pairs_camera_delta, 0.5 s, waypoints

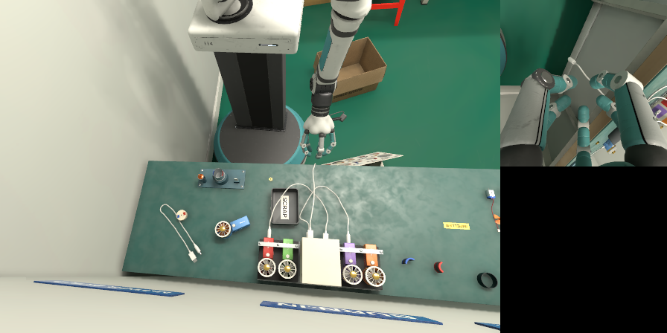R 246 -56 988, 4 84 54, -57 47 -68, 40, tips 0 -28 146, 26 -8 146, 16 23 147, -17 23 147, -27 -8 147. Base. Camera 1681, -13 -38 -92

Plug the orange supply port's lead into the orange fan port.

position x=+10 y=+14 z=+42 rotation rx=+3.1 ry=-11.8 rz=-6.9 grip=-1 thumb thumb_x=+0 thumb_y=+0 thumb_z=+0 index index_x=+0 index_y=+0 index_z=+0 middle middle_x=+0 middle_y=+0 middle_z=+0 ring ring_x=+0 ring_y=+0 ring_z=+0 little little_x=+0 little_y=+0 little_z=+0 | base forward=+0 left=+0 turn_left=+0.0
